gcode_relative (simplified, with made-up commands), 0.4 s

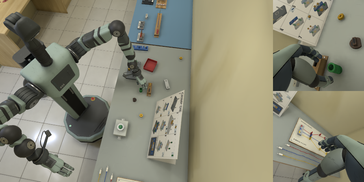R 479 -343 386, 0 0 -100, 100 0 0, 81, tips 13 -10 103, 18 89 104, 3 90 105, -11 90 102. L 469 335 77, 0 0 -100, -98 19 0, 47, tips 12 -9 105, 20 -69 105, 6 -69 105, -8 -34 55. Base. Camera 800 -204 1241, -26 37 -89, 83 55 -1

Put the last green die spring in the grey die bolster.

T1 G91 G1 X-0.3 Y0.3 Z0.2
T2 G91 G1 X1.8 Y-3.7 Z-11.5 A0.1 B0.2 C-0.8 S47.5
